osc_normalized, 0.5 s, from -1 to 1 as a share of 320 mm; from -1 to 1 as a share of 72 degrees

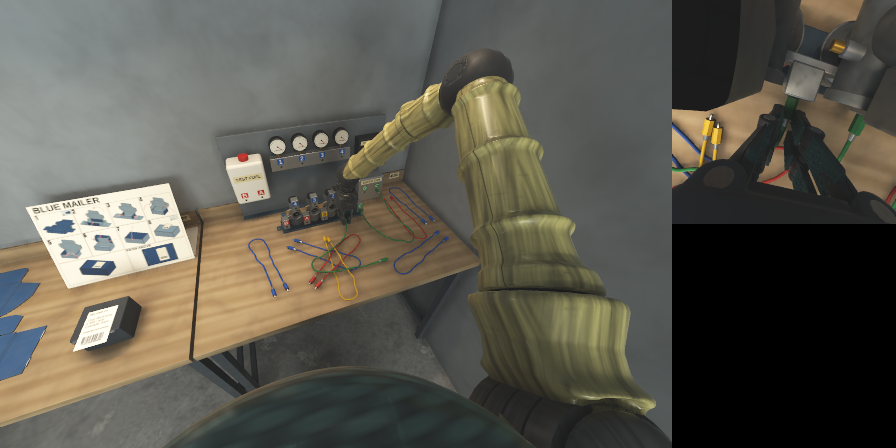R 847 -284 61, 9 0 -100, 4 -100 1, 12. Base. Head -17 44. Camera 127 -25 760, 69 -21 -69, -29 -96 0

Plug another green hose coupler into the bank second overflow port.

[0.013, 0.000, 0.003, 0.003, -0.003, -0.003, 1.00, 0.000, 0.000, 0.000, 0.000, 0.000]
